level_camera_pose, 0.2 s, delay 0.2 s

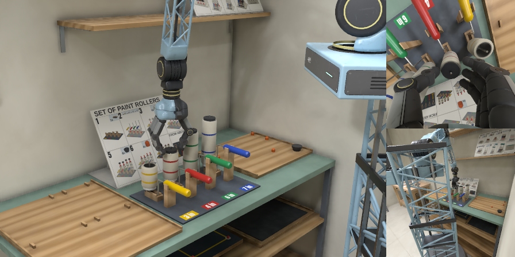R -70 582 1558, -1 100 0, -96 -1 -27, 52, tips 0 -38 176, 30 35 178, 0 37 178, -30 34 178. Base. Camera 750, 0 32 95, 100 -1 0
R482646640499600500404499473052t500500500i500500500m500500500r500500500 B500500500

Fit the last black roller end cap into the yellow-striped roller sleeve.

R482645640499600500404499473057t500496499i500504500m500502500r500505500
